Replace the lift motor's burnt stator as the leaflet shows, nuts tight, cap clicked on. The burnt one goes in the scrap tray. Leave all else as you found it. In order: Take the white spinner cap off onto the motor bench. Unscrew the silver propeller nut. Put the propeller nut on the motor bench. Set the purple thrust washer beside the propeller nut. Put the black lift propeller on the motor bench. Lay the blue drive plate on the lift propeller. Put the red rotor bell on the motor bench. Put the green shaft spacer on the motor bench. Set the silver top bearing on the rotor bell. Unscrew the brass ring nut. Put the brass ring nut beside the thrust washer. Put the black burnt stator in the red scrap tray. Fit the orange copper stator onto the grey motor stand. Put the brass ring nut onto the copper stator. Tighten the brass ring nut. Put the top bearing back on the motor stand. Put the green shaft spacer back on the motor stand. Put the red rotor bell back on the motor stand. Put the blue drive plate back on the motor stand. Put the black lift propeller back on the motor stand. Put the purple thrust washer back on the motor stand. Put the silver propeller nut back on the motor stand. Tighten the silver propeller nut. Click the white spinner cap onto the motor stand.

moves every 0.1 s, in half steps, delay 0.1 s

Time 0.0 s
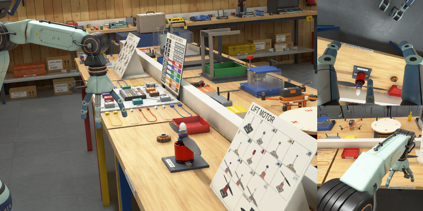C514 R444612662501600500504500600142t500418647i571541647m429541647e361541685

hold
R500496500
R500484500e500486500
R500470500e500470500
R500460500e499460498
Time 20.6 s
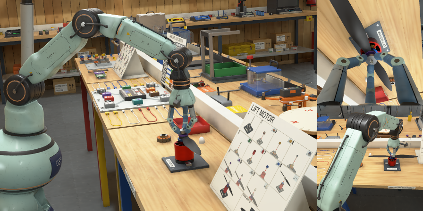C514 R513631677501600500422500563020t500484646i519509647m486510646e436536701

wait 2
R496498495500500500500
hold
Rt501512494i478488487
Rt501509495i483491491m514495493
R496500495498504501500t500503499i494497498m505498498
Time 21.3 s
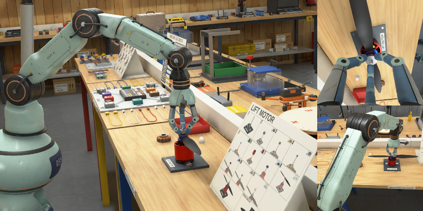C514 R513631678501600500413500549020t500483646i518510647m486509646e436536701

R496500495498508501500t500499500i501500500m499501500
R496498495501508502500t500497500i503501500m498502500
R497500497501516502500t500495500i505502500m497503500
R499502498500552500500t500494500i504503500m497502500
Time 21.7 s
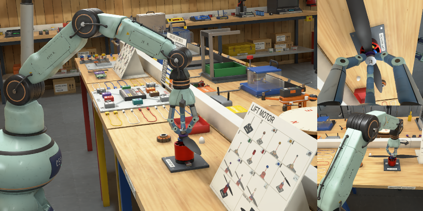C514 R513631677500600500417500555027t500480646i521510647m482511647e436536700

R497500499500590500500i501502500m497502500
R497500499500606500500
R500500500500610500500m499500500
R501500502500610500500
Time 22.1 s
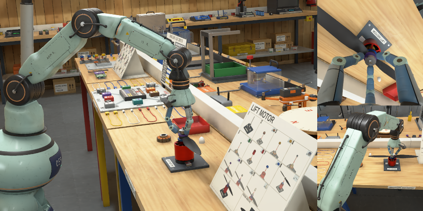C514 R512631677500600500476500597034t500475647i522513647m479513647e435536700

R500500500498608501500
R500500500498608501500
R498500501500608500500
R498500501500608500500
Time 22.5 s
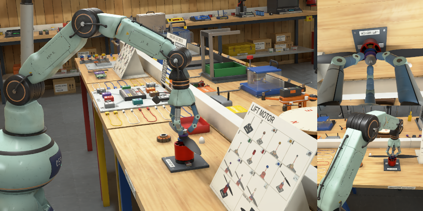C514 R512631677500600500546500589034t500475647i522513647m479513647e435536701

R500500500500608500500
R501500502500608500500
R501500502500610500500
R500500500500610500500
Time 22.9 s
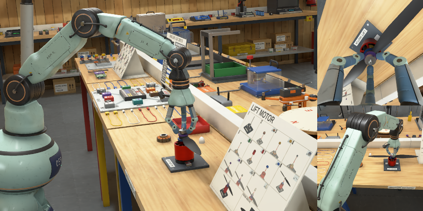C514 R512631677500600500596500526034t500475647i522513647m479513647e435536701

R500500500500610500500
R500500500500610500500
R500500500500608500500
R502500499500608500500
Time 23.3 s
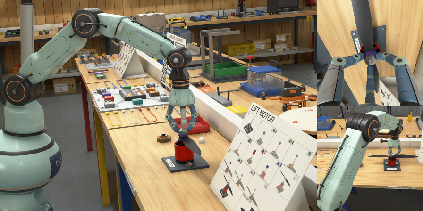C514 R512631677500600500579500438034t500475647i522513647m479513647e436536701

R502500499500610500500
R500500500500610500500
R500500500498610501500
R500500500498610501500
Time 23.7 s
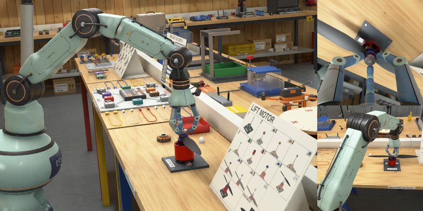C514 R513631677500600500506500400034t500475647i522513647m479513647e436536701

R503500501499606498500
R500500500499608498500
R499500498500610500500
R499500498500610500500
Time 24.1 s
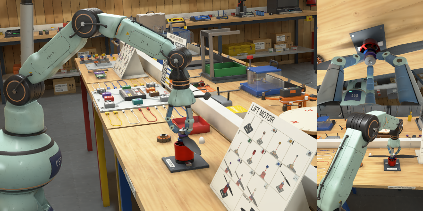C514 R513631677500600500439500421034t500475647i522513647m479513647e436536701

R500500500500610500500
R500500500498610501500
R500500500498600501500
R500500500500562500500
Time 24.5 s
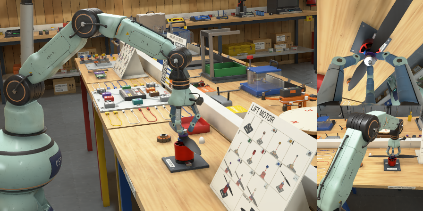C514 R513631677500600500400500499034t500475647i522513647m479513647e436536701

R500500500500522500500
hold
hold
R500500500500496500500t500505500i495497500m504497500
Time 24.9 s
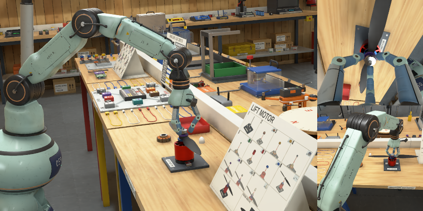C514 R513631677500600500400500509034t500475647i522513647m479513647e436536701

R500500500500494500500
R500500500500494500500t500505500i495497500m504497500
R500500500500494500500t500505500i495497500m505497500
Rt500505500i497498500m500500499
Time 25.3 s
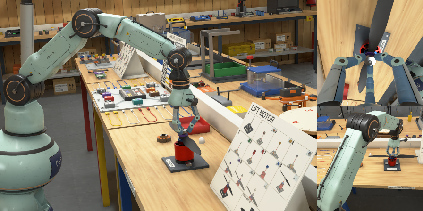C514 R513631677500600500400500505025t500480647i518510647m482510647e436536701

R502500499500488500500t500502499i496498498m504498498
R502500499500450500500t500507497i490494495m510494495
R501500502500412500500t500511494i485491491m517491491
R499500503502396499500i485491491m518491491
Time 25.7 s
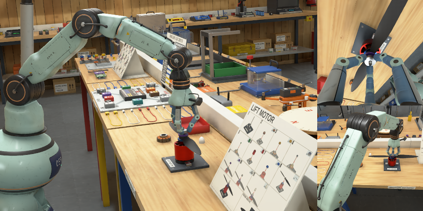C514 R513631677500600500405500469021t500482647i516509647m482509647e436536701

R498500501502392499500t500512494i484491491m519491490
R500498500500390500500
R500498500500390500500i484493491
R498498501500390500500
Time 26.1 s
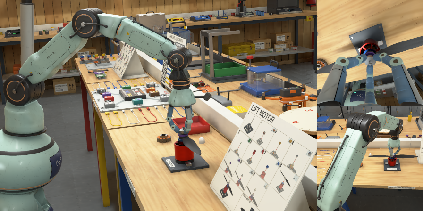C514 R513631677500600500458500409020t500482646i516508646m483510646e436536701

R498498501500392500500
R497498499500390500500
R497498499500390500500
R499498498500390500500
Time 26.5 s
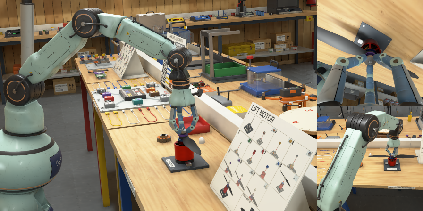C514 R513631678501600500539500408020t500482646i516508646m483509646e435536701

R499498498501392502500
R499498498501390502500
R499498496502390499500
R499498496502392499500
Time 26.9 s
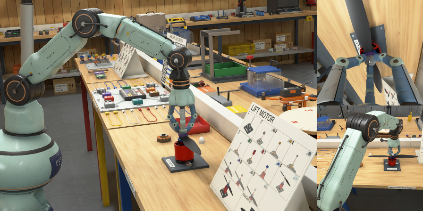C514 R512631678500600500590500457020t500482646i516508646m483509646e436536701

R501498497500392500500
R501498497500392500500
R501498497500390500500i483494492m517490491
R501498497500390500500
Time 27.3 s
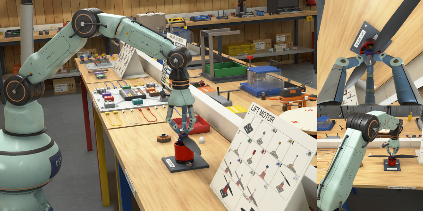C514 R512631677500600500589500546021t500482646i516508646m483510646e436536701

R501498497502390499500
R503498497502390499500
R503498497499390498500
R504498499499390498500
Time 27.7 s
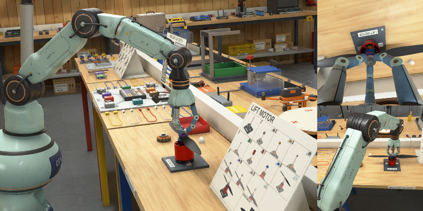C514 R512631677500600501535500594021t500483646i516509647m483509646e436536700

R504498499500392500500
R502498499500390500500
R503498501500390500500
R503498501500392500500
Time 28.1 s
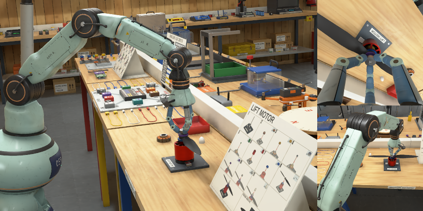C514 R512631677500600500455500589021t500483646i515509646m483509647e436536700

R503498501502398499500
R503498501502436499500
R501498502500478500500
hold
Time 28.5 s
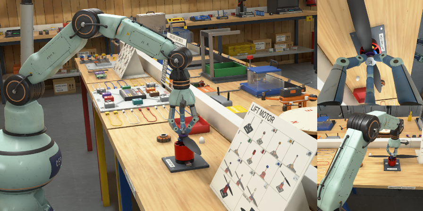C514 R513631677500600501413500549021t500483646i515509646m483510647e436536700

Ri483493491m518491491
Rt500509496i487495494m514493494
R501498502500504500500t500503499i495498498m505498498
R501498502500508500500t500499500i501500500m499500500
R501500502500510500500t500497500i503502500m497501500
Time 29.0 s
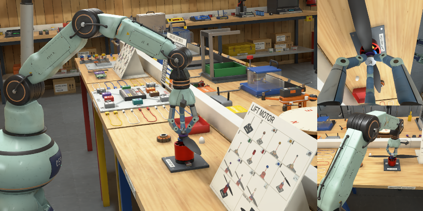C514 R513631677500600500413500550022t500482646i516510647m482510647e436536700

R500500500500516500500t500495500i504502500m496502500
R500500500500550500500
R498500501500588500500m498501500
R498500501498606501500i501501500
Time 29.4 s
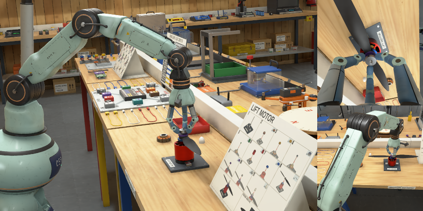C514 R513631677500600501439500579031t500477646i520511647m478512647e436536700

R500500500498608501500t500499500
R500500500500608500500t500499500
R500500500500610500500
R500500500500608500500t500499500
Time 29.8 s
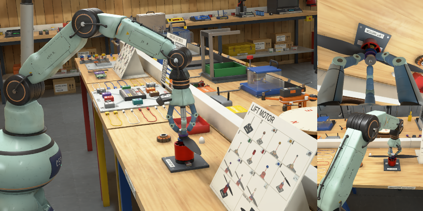C514 R513631677500600500517500599032t500476646i521512647m478512647e436536700

R500500500500608500500
R498500501498608501500
R498500501498610501500
R500500500500610500500
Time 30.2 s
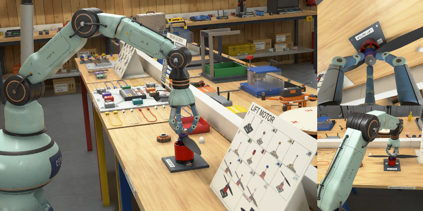C514 R512631677500600500584500554033t500476646i521512647m478512647e435536701

R502500499500608500500
R500500500500608500500
R501500502500608500500
R500500500500608500500
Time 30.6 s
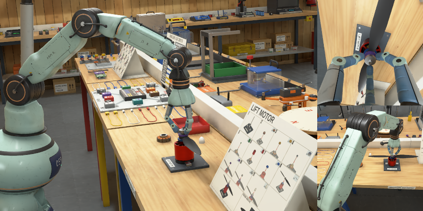C514 R512631677500600500597500475033t500476646i521512647m478512647e435536701

R500500500500608500500
R500500500500608500500
R500500500498610501500
R502500499498610501500
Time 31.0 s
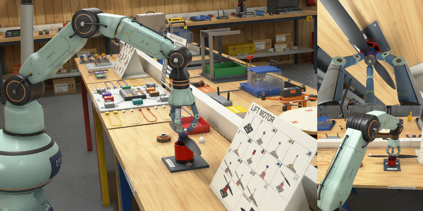C514 R512631677500600500556500417033t500476646i521512647m478512647e435536701

R503500501500608500500
R500500500500608500500
R500500500500610500500
R500500500497610499500
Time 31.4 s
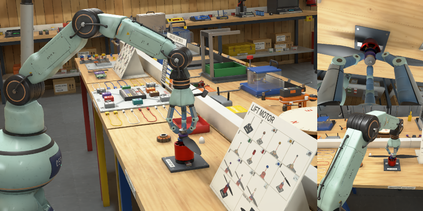C514 R513631677500600501467501406033t500476646i521512647m478512647e436536700

R500500500498610501500
R500500500500608500500
R499500498500608500500
R499500498498610501500
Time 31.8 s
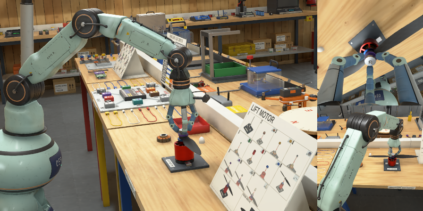C514 R513631677500600500412500452033t500476646i521512647m478512647e436536700

R500500500498600501500
R501500502500562500500
R500500500500522500500
hold
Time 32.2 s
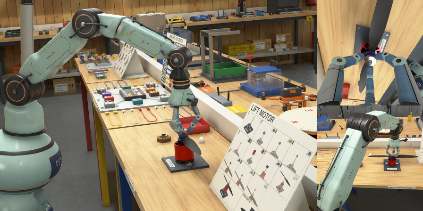C514 R513631677500600500400500509033t500476646i521512647m478512647e436536700

hold
R500500500500498500500t500505500i495497499m505497499
R500500500500496500500
R500500500500494500500i495497500m505498500
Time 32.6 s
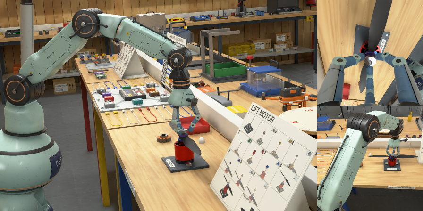C514 R513631677500600500400500507026t500479646i518510646m481511647e436536700

R500500500500494500500t500505500i496498500m500501500
R502500499500494500500t500505500i501500500m500501500
R502500499500488500500t500501500i498499499m503499499
R500500500500452500500t500504498i492494496m511494496
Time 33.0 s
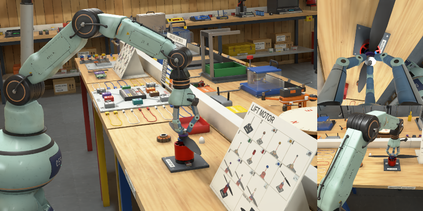C514 R513631677500600500400500501025t500482647i518511647m480511647e436536700

R499500503500412500500t500508495i485491492m517490492
R501500502502394499500t500512493i482489490m519490490
R500500500502390499500t500512494i483491491
R500498500500390500500
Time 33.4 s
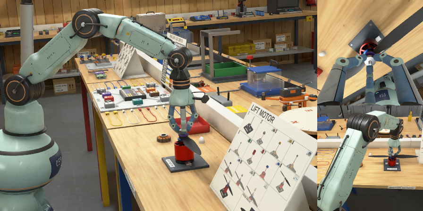C514 R513631677500600500419500441021t500482646i516509646m482509647e436536700

R498498501500392500500
R498498501502390499500
R498498501502392499500
R498498501500392500500
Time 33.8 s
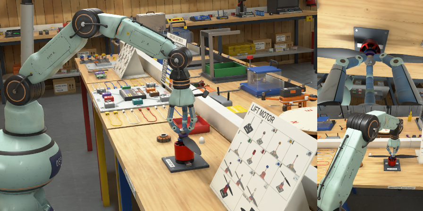C514 R513631677500600500498500400021t500482646i516508646m482509646e436536701

R498498501500390500500
R497498499500392500500
R499498498502390499500
R499498498502390499500
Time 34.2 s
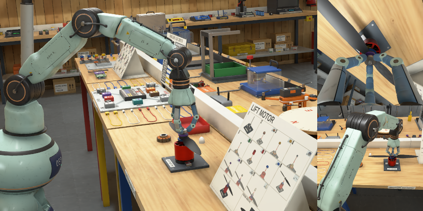C514 R513631678500600500572500431021t500482646i516508646m482509646e435536701

R499498496500390500500
R499498496500392500500
R499498498500390500500m517493491
R501498497500392500500
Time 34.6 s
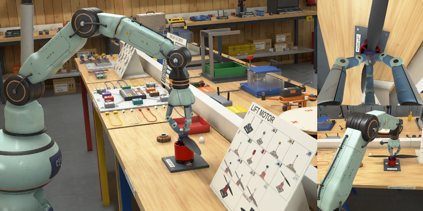C514 R512631678500600500600500508021t500482646i516508646m483509646e435536701

R501498496500392500500
R501498497500392500500
R501498497500390500500
R503498497500390500500
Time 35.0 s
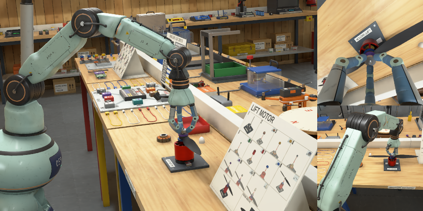C514 R512631677500600500562500578021t500482646i516508646m483509646e435536701

R503498497500390500500
R504498499500390500500
R504498499499390498500
R502498499499392498500i482493491m516491492
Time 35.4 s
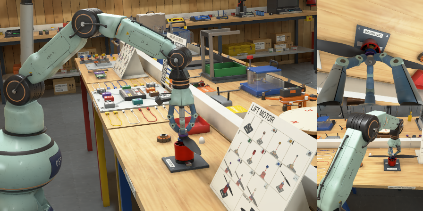C514 R512631677500600500484500599021t500483646i516508646m483510646e435536701

R502498499500392500500
R504498499500392500500
R503498501502398499500
R503498501500434500500
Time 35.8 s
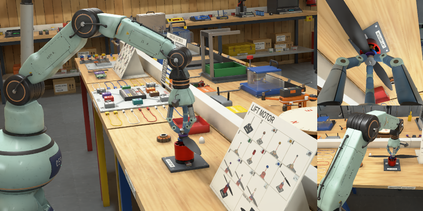C514 R513631677500600500418500557021t500483646i515510646m482509647e436536700

R503500501500478500500
hold
hold
R501498502500504500500t500508496i488493494m514494494
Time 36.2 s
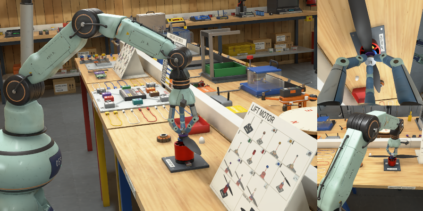C514 R513631677500600500413500549021t500483646i515510646m482509647e436536700

R501498502500508500500t500503499i496497498m505498498
R501500502500508500500t500499500i501501500m499500500
R501500502499516498500t500497500i502502500m497501500
R501500502500552500500t500495500i503503500m496502500
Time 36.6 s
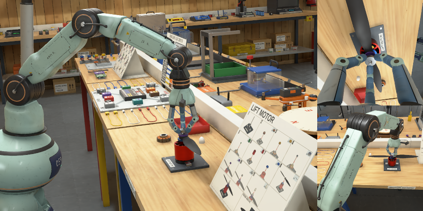C514 R513631677500600500416500555025t500481646i518511647m481510647e435536700

R500500500500588500500
R500500500500606500500t500498500m498501500
R498500501498610501500t500499500i502500500
R500500500498610501500t500499500m501500500
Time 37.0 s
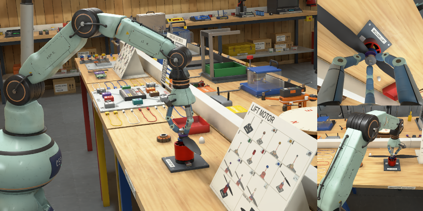C514 R513631677500600500475500597031t500478646i520513647m478512647e435536701

R500500500500610500500
R500500500500608500500t500498501
R500500500500608500500
R500500500500610500500
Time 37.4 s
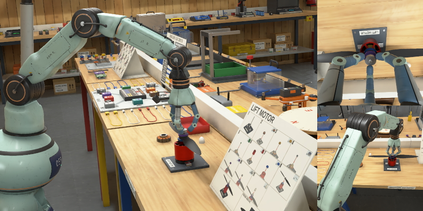C514 R513631677500600500554500584032t500476647i521512647m479512647e435536701

R498500501500610500500
R500500500500610500500m500501500
R500500500500610500500
R500500500500608500500
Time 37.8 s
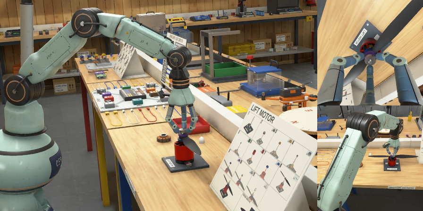C514 R512631677500600500599500516033t500475647i521512647m479512647e435536701

R501500502500608500500
R501500502500608500500
R500500500500608500500
R500500500500610500500
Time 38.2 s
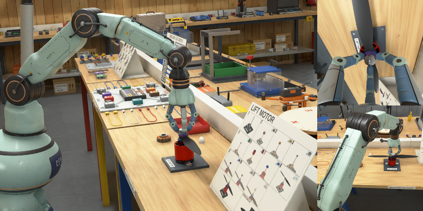C514 R513631677500600500584500446033t500475647i521512647m479513647e435536701

R500500500500608500500
R502500499498608501500
R502500499498608501500
R500500500500608500500
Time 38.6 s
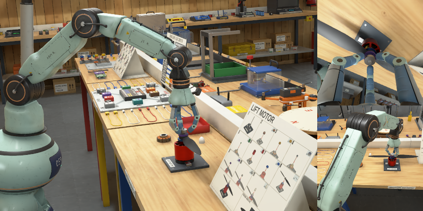C514 R513631677500600500517500402033t500475647i521512647m479513647e436536701

R500500500500608500500
R500500500500610500500
R500500500500610500500
R499500498498610501500
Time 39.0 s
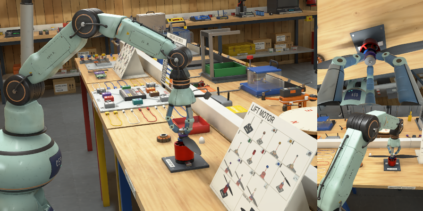C514 R513631677500600501431500428033t500475647i521512647m479513647e436536700

R499500498498606501500
R500500500500610500500
R500500500500602500500
R500500500498562501500
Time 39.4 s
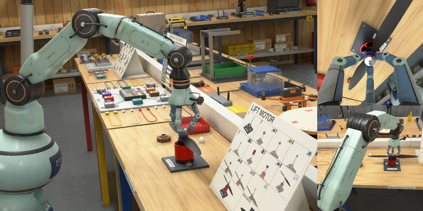C514 R513631677500600501400500490033t500475647i521512647m479513647e436536700

hold
R500500500500502500500
R500500500
Rt500506500i495497500m505497500
R500500500500498500500
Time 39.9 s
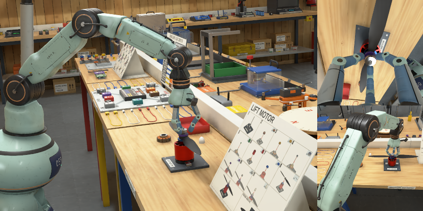C514 R513631677500600500400500508033t500475647i521512647m479513647e436536700

R500500500500496500500t500506500m505497500
R500500500500496500500t500506499i495497499m501499499
R500500500500494500500t500502499i498499499m503498499
R500500500500494500500t500506497i492495496m509495496
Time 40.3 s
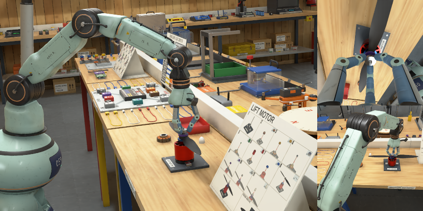C514 R513631677500600500400500506024t500481647i517510647m481511648e436536700

R500500500500488500500t500509495i488492493m515492493
R500500500500452500500t500510495i487492493
R500500500500412500500i488492494
R500498500500394500500t500510496i488492494m515493493
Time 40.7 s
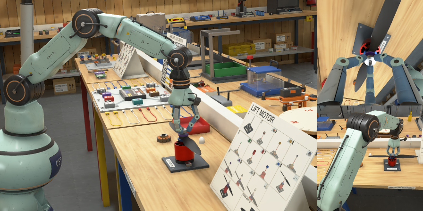C514 R513631677500600500401500488022t500482646i516510646m482510647e436536701

R500498500502392499500t500511495i486491493m516492492
R500498500502392499500t500513495i485490492m518491491
R500498500500392500500t500513494i484489491m519490490
R500498500500390500500m519491490
